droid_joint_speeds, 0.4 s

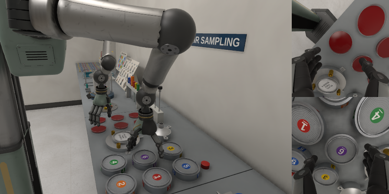R joints 86 35 -125 113 -56 -18 33, 400 -183 62, 1 -1 -100, -66 75 -1, 123, tips 0 -71 145, 23 69 147, 0 69 147, -23 69 147. L joints 82 32 -126 131 -61 -30 45, 273 153 77, -2 -1 -100, 75 66 -2, 101, tips 0 60 145, 23 -59 146, 0 -59 146, -23 -58 147. Torso joints 855. Base. Camera 152 -817 527, 34 88 -32, 93 -36 2

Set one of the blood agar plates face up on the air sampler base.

[-0.01, 0.00, 0.00, -0.01, 0.01, 0.00, -0.01, 0.03, 0.000, 0.000, 0.000, 0.000, 0.000, 0.000, 0.000, 0.000, 0.000, 0.000, 0.000, 0.000, -0.33, 0.20, 0.01, -0.05, 0.07, -0.29, -0.21, 0.20, 0.000, 0.000, 0.000, 0.000, 0.000, 0.000, 0.000, 0.000, 0.000, 0.000, 0.000, 0.000, 0.002, 0.000, 0.000, 0.000]
